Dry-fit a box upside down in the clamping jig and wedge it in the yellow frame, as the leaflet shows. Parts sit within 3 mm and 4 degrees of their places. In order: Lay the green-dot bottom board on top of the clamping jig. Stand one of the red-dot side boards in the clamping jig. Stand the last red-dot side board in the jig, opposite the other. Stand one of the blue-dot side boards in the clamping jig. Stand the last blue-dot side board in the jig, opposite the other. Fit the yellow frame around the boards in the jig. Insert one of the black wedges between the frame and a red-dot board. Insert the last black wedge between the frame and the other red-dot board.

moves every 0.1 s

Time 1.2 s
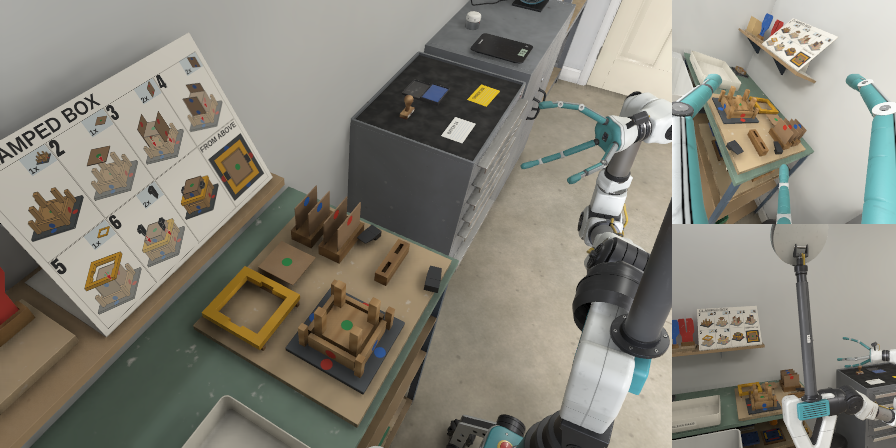C547 R615666465404507473473500596175t500404700i583548700m417548700e686750488

R500499498
R501497498
R501494498e495499500
R502489497e492494501
R502483497e491489501
R502479497501500501500e492484500
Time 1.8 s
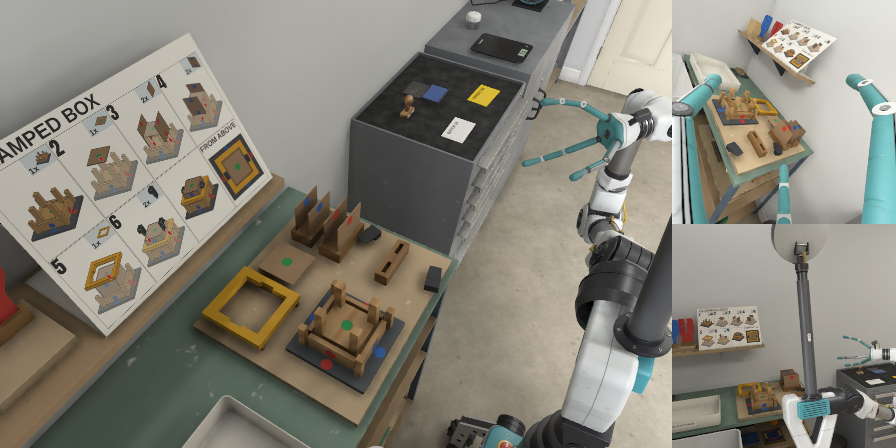C547 R615664465404507473473500596175t500404700i583548700m417548700e684747489

R501474497e494478500
R501469498e495474501
R501467498e497471501
R501469498e497473499
R500472498e497475497
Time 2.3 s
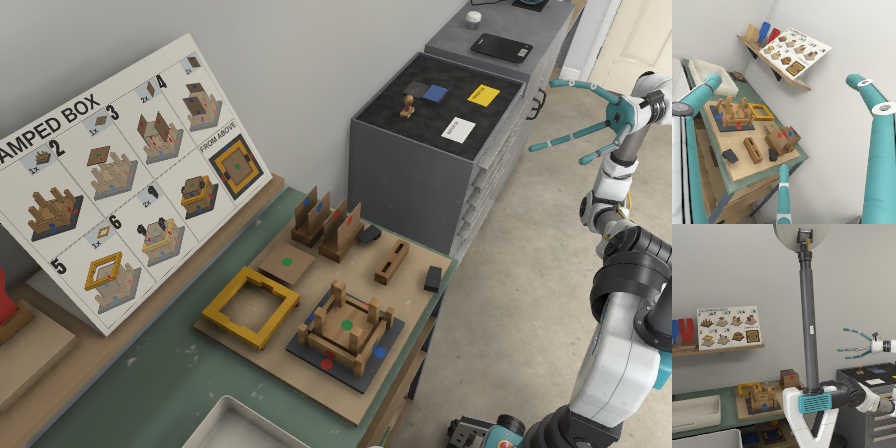C547 R615652464404506473473499596175t500404700i583548700m417548700e683736490

R500472498e496477496
R500470498e497474497
R500470498e497473497
R500471499e497475497
R500472499e497475497
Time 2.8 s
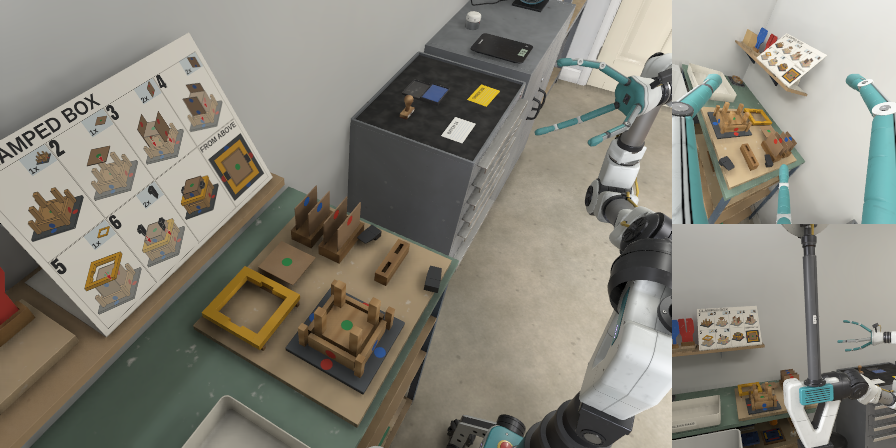C547 R615641464404506473473499596175t500404700i583548700m417548700e682724489

R500472499e498476497
R500473498e498476497
R499473498e497477497
R499474498e497477497
R499474499e497477497
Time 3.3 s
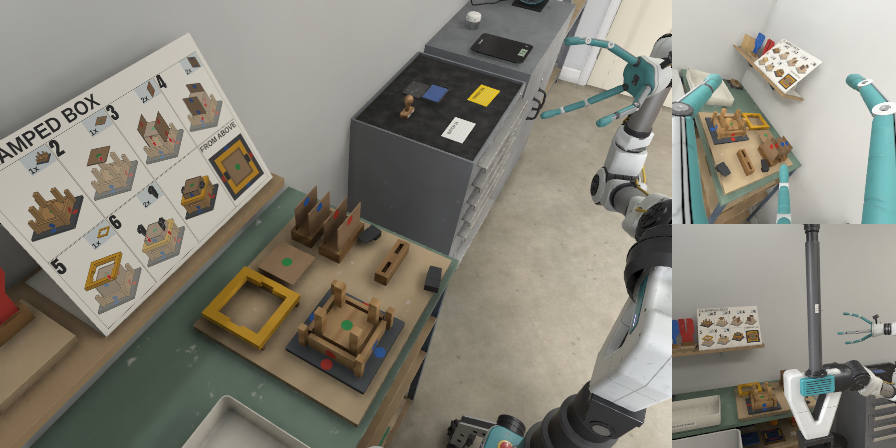C547 R615630465404506473473499596175t500404700i583548700m417548700e682714488

R500474499e497477497
R500472498e498475498
R500472498e498475498
R500472498500500499500e498475498
R500472499e497475498
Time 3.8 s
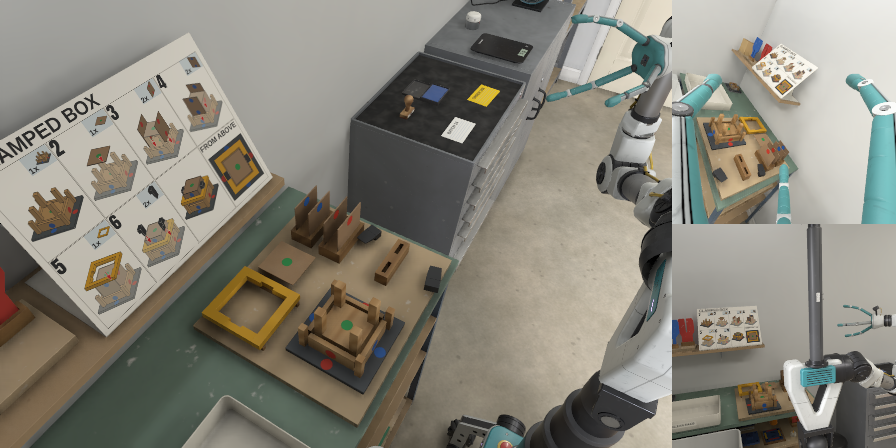C547 R615620465404506473473499596175t500404700i583548700m417548700e681703488

R500472499e496475498
R499471498e496476498
R499470498e497475498
R500470498e497474498
R500469498e497474498
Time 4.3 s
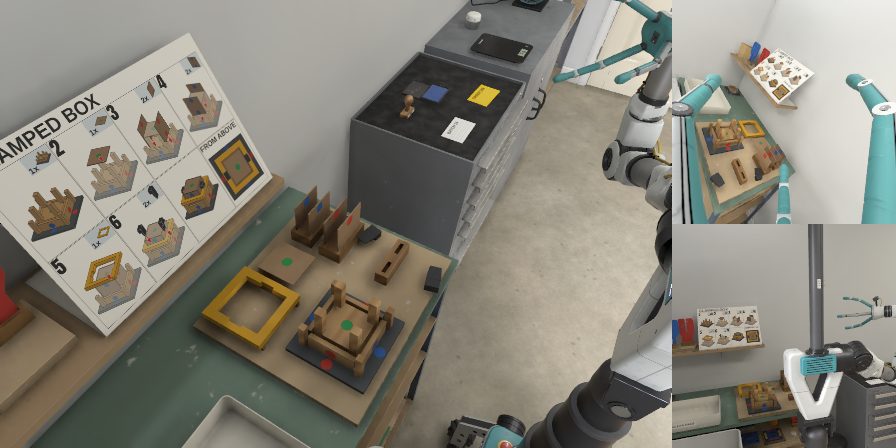C547 R615608465404507473473499596175t500404700i583548700m417548700e680691487

R500469498e496473499
R500469498e496473499
R500471498e495475499
R500473498e495477498
R500477498e494481496
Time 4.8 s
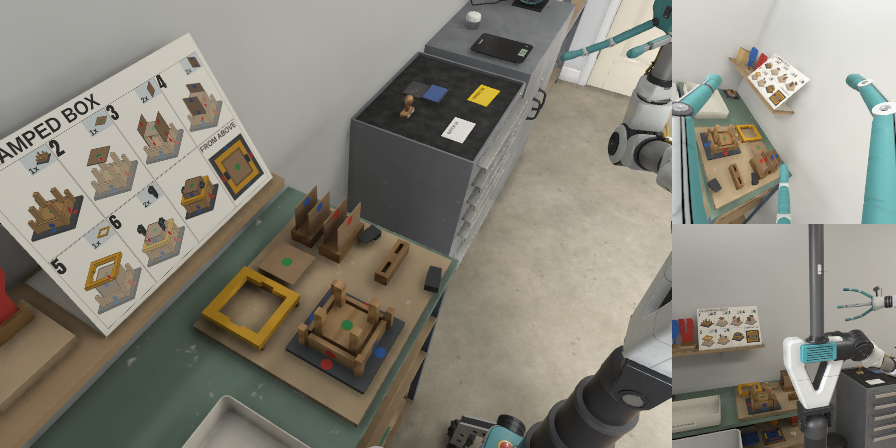C547 R615597465404507473473499596175t500404700i583548700m417548700e679680487

R500482498e494486496
R500488498e495492497
Re496497499
hold
hold
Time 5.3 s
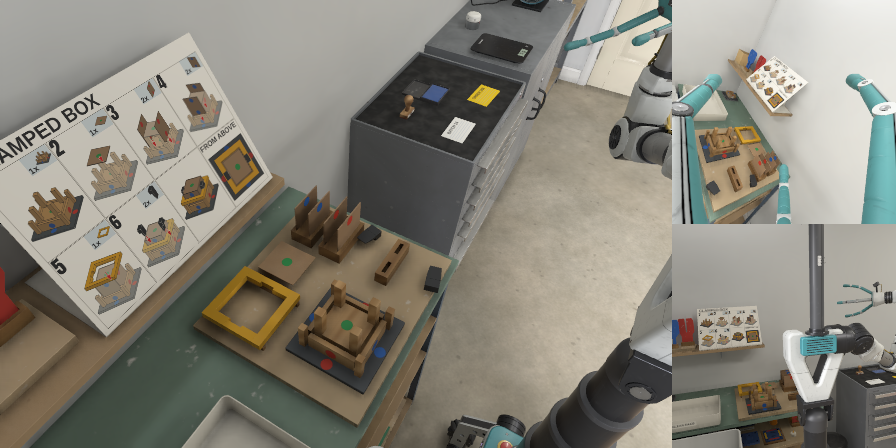C547 R614593465404507473473499596175t500404700i583548700m417548700e677675487

hold
hold
B499498504
B496495515
B491490529
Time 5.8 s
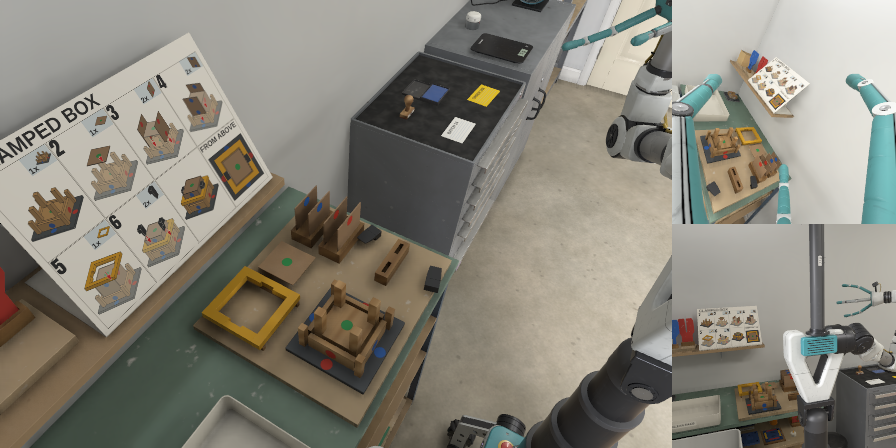C547 R612592464405507469469499595175t500404700i583548700m417548700e674675489

B487485543
B484480554
B482476564
B480473571
B479472576
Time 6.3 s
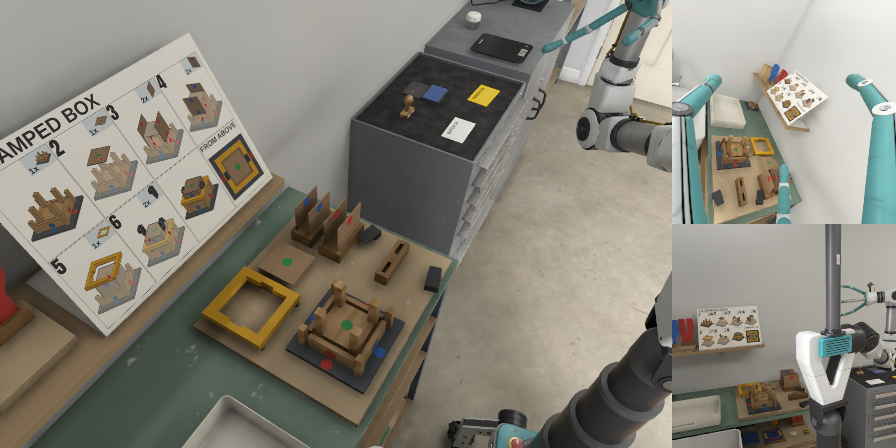C547 R604592463414507450450500587175t500404700i583548700m417548700e662676497

R501498498 B479471578
B479472578
B480473575
B481476568
B484478559
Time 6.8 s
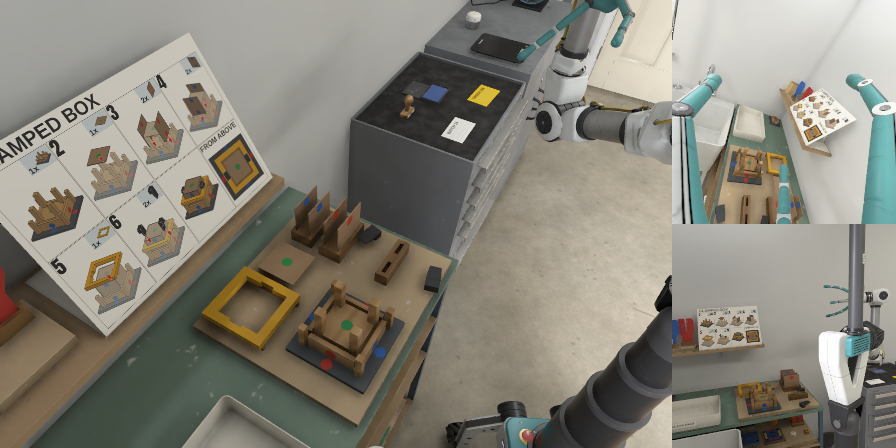C547 R594592457430507429429500570175t500404700i583548700m417548700e639675506

B486483549
B490487537
B493492523
hold
hold
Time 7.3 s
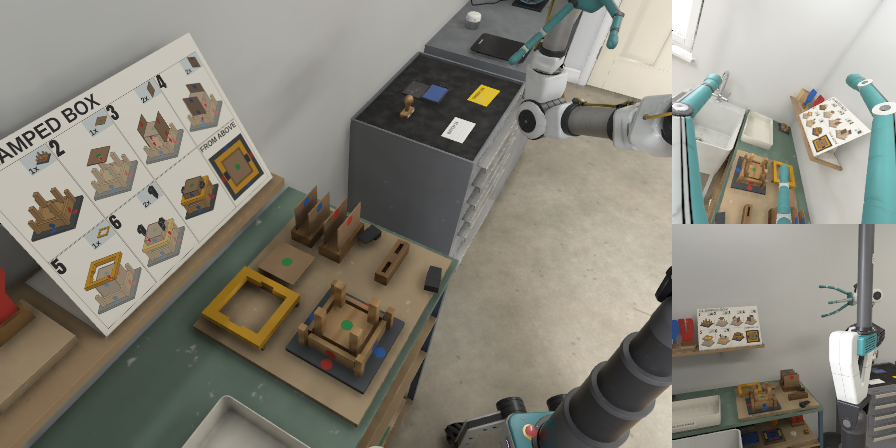C547 R591592454437507423423500563175t500404700i583548700m417548700e629675508

R500500496 B500500500
R491509496502502497500t500506500i495497500m505497500
R480520497504504494500t500512500i490494500m510494500
R468533497506507490500t500512500i490494500m510494500
R459541495508509488500t500511500i491495500m509495500
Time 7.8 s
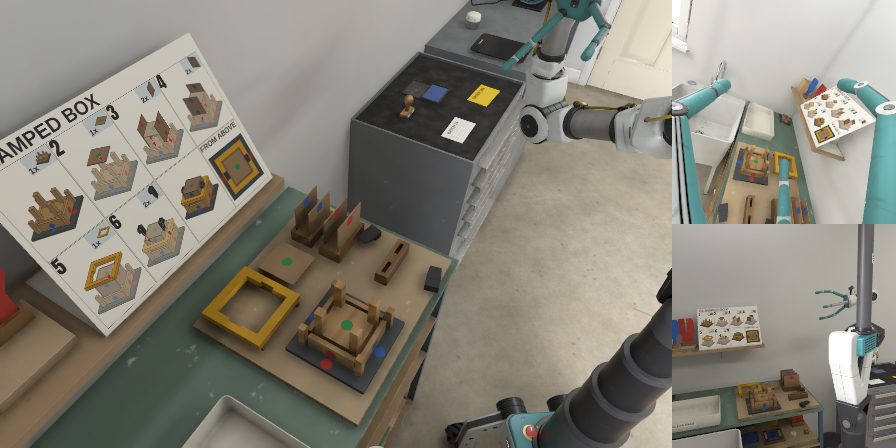C547 R583600453434515426426502567153t500417700i572541700m428541700e631677507

R454546493509511486500t500511500i490495500m510495500
R452548493509511486500t500511500i491495500m509495500
R453549493509512486500t500502500i497498500m503498500
R453549493509512486500t500504500i495497500m505497500
R453549492510512487500t500502500i497498500m503498500
